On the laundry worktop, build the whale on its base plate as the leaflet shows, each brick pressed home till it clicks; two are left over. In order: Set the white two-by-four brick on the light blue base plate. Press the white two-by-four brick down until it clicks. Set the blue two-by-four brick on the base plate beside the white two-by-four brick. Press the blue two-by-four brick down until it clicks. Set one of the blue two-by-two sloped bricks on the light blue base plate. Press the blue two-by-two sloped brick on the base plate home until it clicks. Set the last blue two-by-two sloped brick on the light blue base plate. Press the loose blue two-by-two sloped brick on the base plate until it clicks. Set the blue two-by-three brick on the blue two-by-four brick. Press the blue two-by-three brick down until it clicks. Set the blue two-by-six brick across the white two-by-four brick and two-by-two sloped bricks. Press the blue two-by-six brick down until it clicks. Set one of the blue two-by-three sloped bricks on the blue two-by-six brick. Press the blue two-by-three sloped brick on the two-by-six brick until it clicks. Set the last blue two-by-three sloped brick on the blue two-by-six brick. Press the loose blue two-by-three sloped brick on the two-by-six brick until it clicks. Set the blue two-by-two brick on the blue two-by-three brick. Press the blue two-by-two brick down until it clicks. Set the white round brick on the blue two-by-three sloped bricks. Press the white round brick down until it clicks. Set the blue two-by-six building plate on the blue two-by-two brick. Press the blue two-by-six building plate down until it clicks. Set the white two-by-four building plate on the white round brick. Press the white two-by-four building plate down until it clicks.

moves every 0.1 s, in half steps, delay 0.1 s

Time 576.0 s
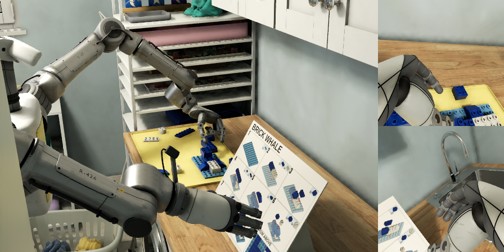C521 R521636476553557562576500435049t513518634i525583635m507584636r489584631e401568438 L515678676513572432405490471032t513482635i516416636m507453580r489457571e422581696

L484516569515498495500
L482518573519498493500
L482516567517498493500
L486514557512498495500
L488510546508498497500
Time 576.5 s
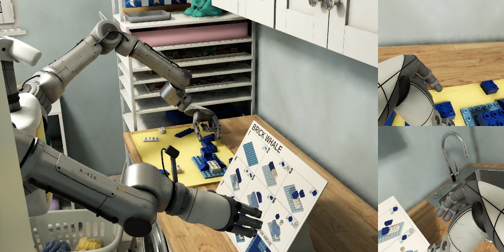C521 R521636476553557562576500435049t513518634i525583635m507584636r489584631e401568438 L512683694518580443405498468035t513485634i516414636m507453580r489457571e418585701

L492506530507500498500
L495502514
L496500504
hold
hold
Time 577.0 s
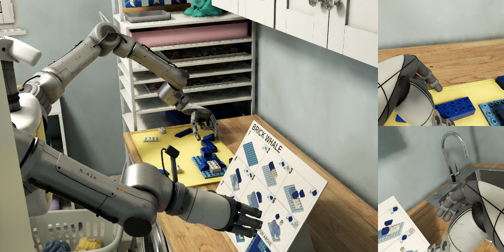C521 R521636476553557562576500435049t513518634i525583635m507584636r489584631e401568438 L510684700518582446405500468035t513485634i516414636m507453580r489457571e417586702

hold
hold
L499498499
L500498497
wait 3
L493500505500498500500
L490504505
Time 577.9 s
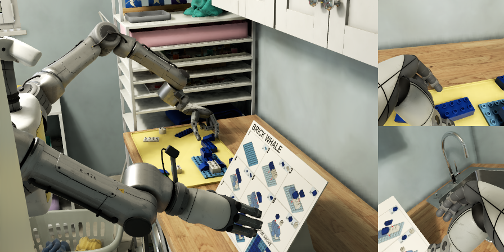C521 R521636476553557562576500435049t513518634i525583635m507584636r489584631e401568438 L511684699518582446405500468035t513485634i516414636m507453580r489457571e417586702

L494510495497498500500
L499516483
L502524480500498500500
L503526484
L502520489
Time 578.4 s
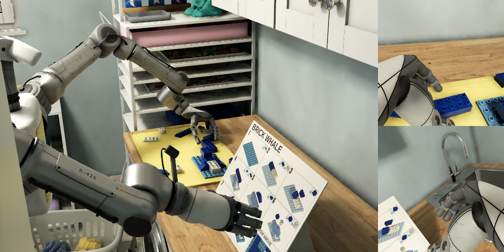C521 R521636476553557562576500435049t513518634i525583635m507584636r489584631e401568438 L510688697519582446406500466035t513485634i516414636m507453580r489457571e417588703

L498512496
hold
L497500500
hold
hold
